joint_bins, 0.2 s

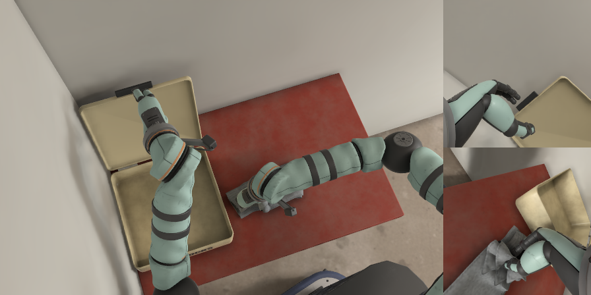R joints 73 18 -72 81 82 -87 20, 472 39 833, 12 -46 -88, 21 88 -43, 2, tips 15 25 105, 18 40 105, 2 40 105. L joints 67 32 -11 90 53 -99 54, 671 194 1164, 42 -3 -91, -91 6 -42, 51, tips 13 -7 104, 18 -71 105, 4 -71 106. Torso joints 256. Base. Camera 246 300 2106, 28 -19 -94, -53 -85 1

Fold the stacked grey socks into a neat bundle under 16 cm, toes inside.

129 129 129 129 129 127 128 161 127 100 131 129 158 129 127 152 129 128 128 128 128 128 128 128 164 128 128 128 128 128 128 128 128 128 128 128 128 128
